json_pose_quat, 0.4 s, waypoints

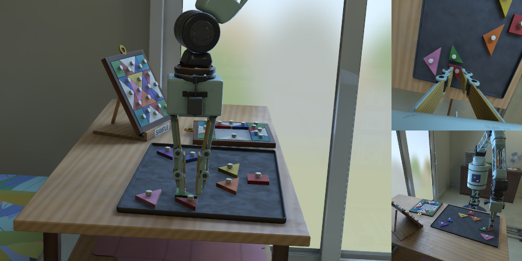R 923 279 817, 0 0 -100, -100 -9 0, 25. Camera 863 1669 1293, 4 -97 -25, -100 -5 4
{"arm": {"position": [0.923, 0.279, 0.817], "rotation": [0.000, -0.739, 0.674, 0.001], "gripper": 0.025}}

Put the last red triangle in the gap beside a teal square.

{"arm": {"position": [0.923, 0.279, 0.800], "rotation": [0.001, -0.739, 0.674, 0.001]}}
